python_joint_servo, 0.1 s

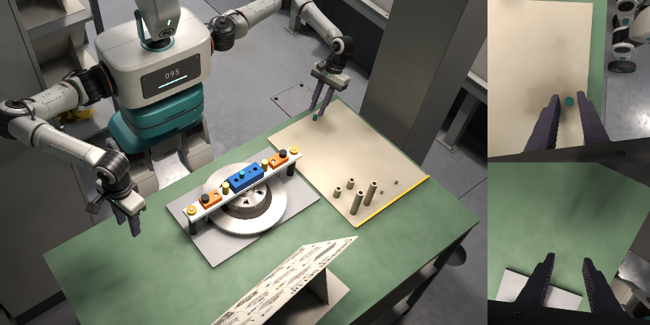R joints 134 49 -126 87 -63 91 103, 484 -331 214, 0 0 -100, -96 -28 0, 45. L joints 82 103 -87 104 -70 80 -76, 321 477 58, 9 -33 -94, -97 -26 0, 28. Torso joints 373. Base. Camera 1218 -507 1414, -49 37 -79, 56 83 3
right.servo_j([2.338, 0.852, -2.207, 1.526, -1.097, 1.582, 1.806])
right.gripper.move(0.045)
left.servo_j([1.437, 1.800, -1.517, 1.816, -1.219, 1.400, -1.333])
left.gripper.move(0.028)
torso.move(0.373)
base.move(0.000, 0.000, 0.000)

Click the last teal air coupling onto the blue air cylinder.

left.servo_j([1.406, 1.793, -1.558, 1.812, -1.225, 1.334, -1.354])
